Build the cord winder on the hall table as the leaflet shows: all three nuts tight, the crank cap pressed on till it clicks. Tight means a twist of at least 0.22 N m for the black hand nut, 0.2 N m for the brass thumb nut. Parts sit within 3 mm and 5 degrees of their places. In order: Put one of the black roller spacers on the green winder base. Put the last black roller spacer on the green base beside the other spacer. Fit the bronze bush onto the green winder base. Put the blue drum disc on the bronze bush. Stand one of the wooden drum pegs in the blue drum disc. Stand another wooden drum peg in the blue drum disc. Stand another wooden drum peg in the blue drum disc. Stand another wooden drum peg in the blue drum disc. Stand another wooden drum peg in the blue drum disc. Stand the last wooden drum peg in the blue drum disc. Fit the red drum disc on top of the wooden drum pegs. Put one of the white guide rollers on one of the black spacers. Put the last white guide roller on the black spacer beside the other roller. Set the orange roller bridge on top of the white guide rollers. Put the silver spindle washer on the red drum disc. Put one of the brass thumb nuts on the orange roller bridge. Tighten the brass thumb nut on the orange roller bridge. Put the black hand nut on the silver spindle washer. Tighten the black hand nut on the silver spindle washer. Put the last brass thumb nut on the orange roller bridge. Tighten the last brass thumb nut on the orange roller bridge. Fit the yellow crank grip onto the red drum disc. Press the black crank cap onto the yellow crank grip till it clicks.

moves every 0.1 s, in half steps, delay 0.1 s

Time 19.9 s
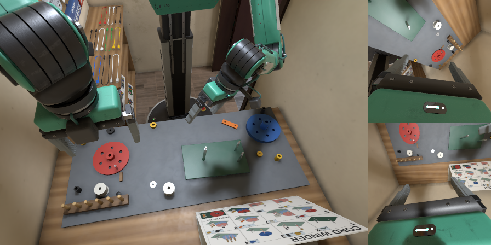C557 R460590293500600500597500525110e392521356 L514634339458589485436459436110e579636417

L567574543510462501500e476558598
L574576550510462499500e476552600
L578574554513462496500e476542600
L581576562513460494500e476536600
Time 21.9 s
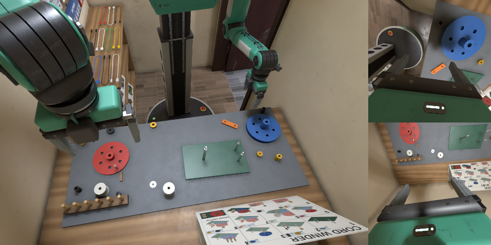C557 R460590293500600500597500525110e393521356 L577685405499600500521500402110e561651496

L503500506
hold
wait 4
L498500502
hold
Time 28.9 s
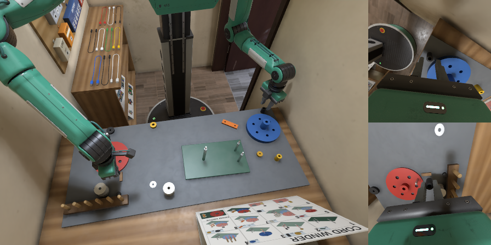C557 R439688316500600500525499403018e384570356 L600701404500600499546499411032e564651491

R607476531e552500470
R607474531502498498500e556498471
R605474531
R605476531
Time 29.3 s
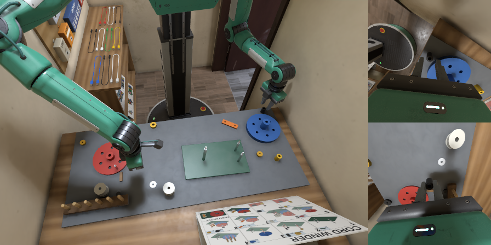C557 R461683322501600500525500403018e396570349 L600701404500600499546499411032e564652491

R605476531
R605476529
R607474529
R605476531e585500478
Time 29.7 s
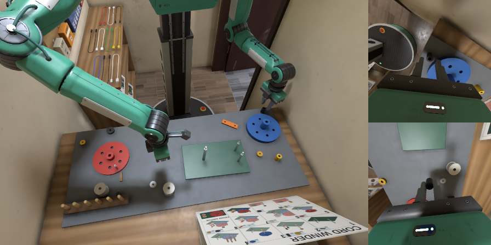C557 R483678328501600500525500403018e410571344 L600701404500600499546499411032e564652491

R605476531
R605476529
R605478531
R605484531
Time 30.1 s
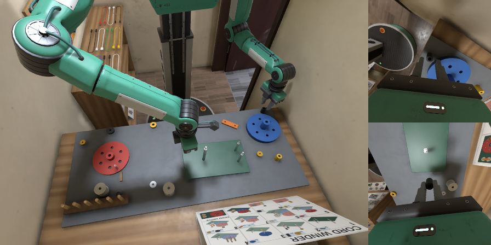C557 R506674334501600500526500403018e428571341 L600701404500600499546499411032e564651491

R605492531
R605504529
R603514529e605524513
R603524531
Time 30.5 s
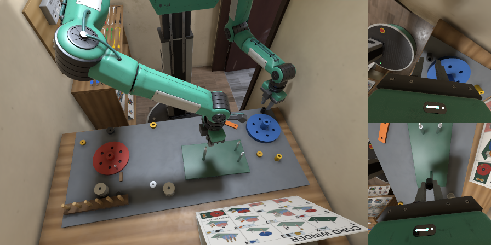C557 R528673340500600501526500403018e449575343 L600701404500600499546499411032e564652491

R601524529
R590522525
R576520523
R556516517
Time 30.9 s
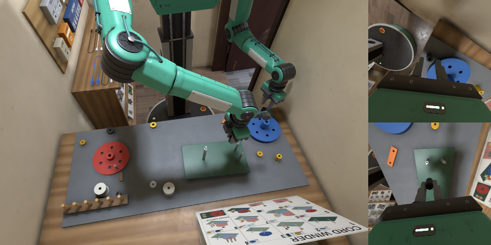C557 R549679345500600501526501403018e468582349 L601701404500600499546499411032e564652491

R537512513
R517506506
hold
hold
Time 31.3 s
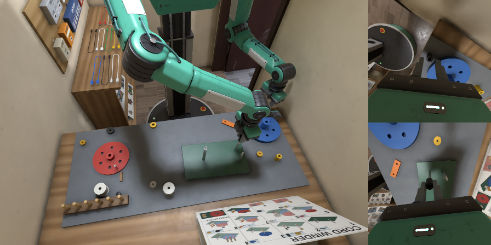C557 R556682347501600500525500403018e473584352 L601701404500600499546499411032e564652491

hold
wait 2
R494498499
L498498502
hold
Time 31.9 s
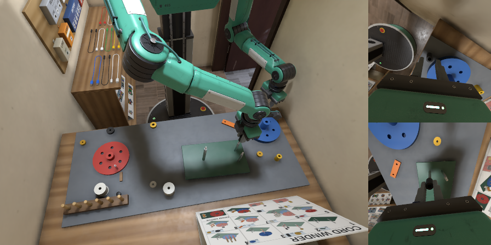C557 R556682347501600500526500403018e472584351 L601701404500600499546500411032e564652491

hold
hold
R498502504
R496508503500500502500
R496510501
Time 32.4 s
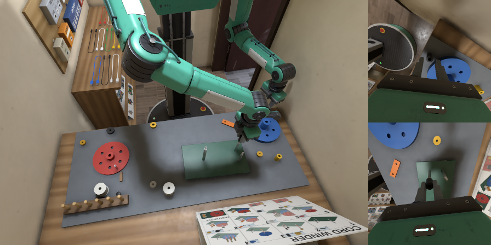C557 R555682347501600500526500403018e473585352 L601701404500600499546499411032e564652491

R498510502
R498510502
R498510502
R498510502
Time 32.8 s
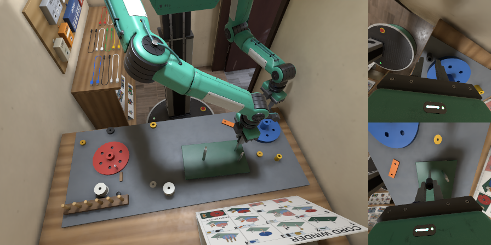C557 R555685347500600500526500403018e474586353 L601701404500600499546500411032e564652491

R498510502
R496510501
R496508501
R498508502
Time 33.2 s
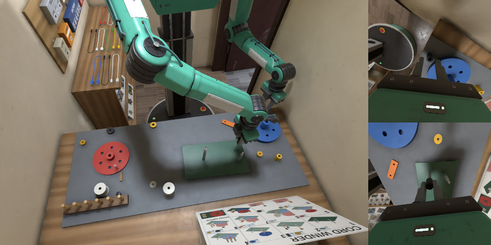C557 R555687347500600500526500403018e474588353 L601701404500600499546500411032e564652491

R498510500
R498510502
hold
hold
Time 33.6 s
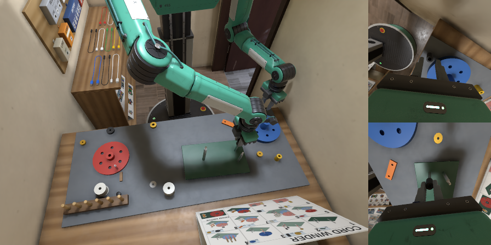C557 R555690347500600500525500403018e474589354 L601701404500600499546500411032e564652491

R498498502
hold
R498502502 L498500502
R498518502 L498508502
R498538502 L500516500
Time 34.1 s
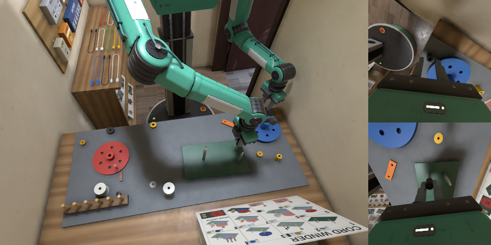C557 R555690347500600500526500403018e475591355 L601702404500600499546499411032e564652491

R498556502 L500524500
R498562502 L500528500
R498554502 L498524502
R500538502 L498516502
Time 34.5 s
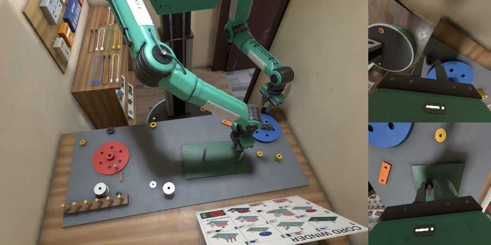C557 R555702347500600501525501403018e478599361 L601707404500600499546500411032e564652491

R498518502 L498508502
R498504502
hold
R498500502500500500511 L498498500500500500469
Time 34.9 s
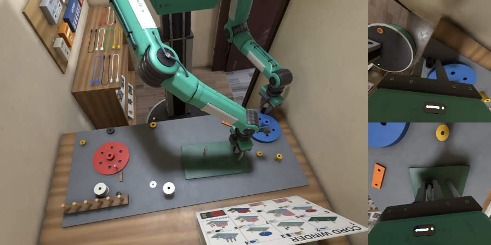C557 R555706347500600500525500403018e479600362 L601709404500600499546499411032e564652491

hold
hold
hold
hold
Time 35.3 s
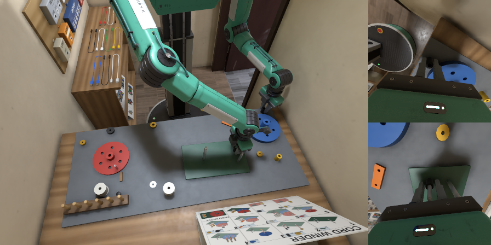C557 R556706347500600500526500403029e479601362 L601709404500600499546500411018e564652491

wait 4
L496496501
hold
hold
R498496502
R498480502
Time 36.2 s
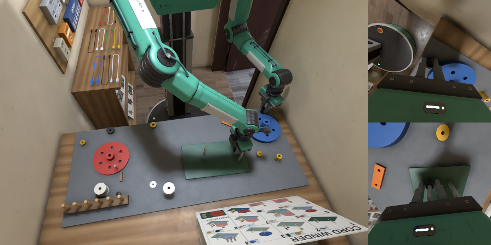C557 R555706347500600500526500403029e479601362 L600709404500600499546500411018e563652491

R498460500
R498434500
R496418501 L498496500
R487418506500500498500 L496482498
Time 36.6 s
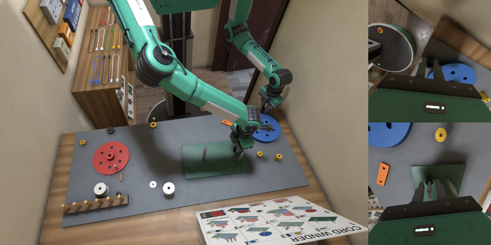C557 R556696347500600500526500403029e475592356 L601709404500600499546500411018e563652491

R474436511500502496500 L493464493500502498500
R453462518503500492500 L483452478500510498500
R432486526503500490521 L473446458500518500500
R413508532503500488500 L461446439502526500500e526504449
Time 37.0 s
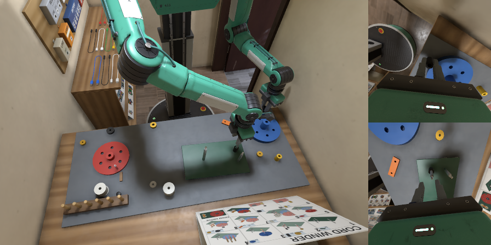C557 R549685350504600501525500403029e462585348 L598702401501600499542499409018e564653487

R405518535506500487500 L453448426502532500500
R401520538506500485500e395504485 L450452419500536500500
R400520540504500486500e396504491 L448458417500536502500
R398520540504500486500e393508499 L446466415500536502500
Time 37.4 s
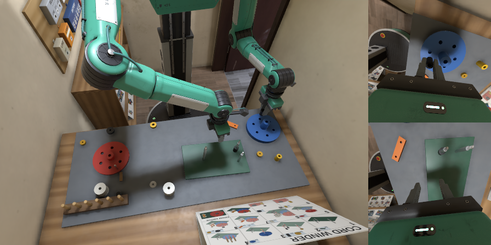C557 R529689357514599503525500403050e440585345 L589691385501600500519500402018e570653473

R398522540506500485500e390512507 L446474415500538502500
R401522538506500485500e392510513 L446478415498538500500
R401522538504500486500 L446478413498536500500
R401520538504500486500 L446480413498536500500
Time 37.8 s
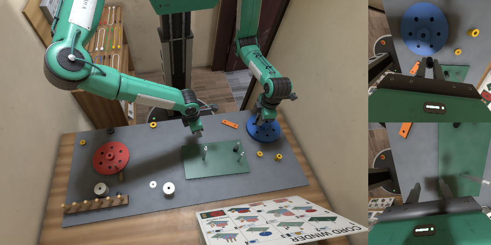C557 R508693365525597506525500403050e417588347 L578686366501600500492500400018e571652455

R402522540504500486500 L448480415500538502500
R400522540504500484500e394504539 L448480415500538502500
R402520540504500484500e391506551 L450480415498536500500
R401520538504500486500e392508561 L455486424498532500500
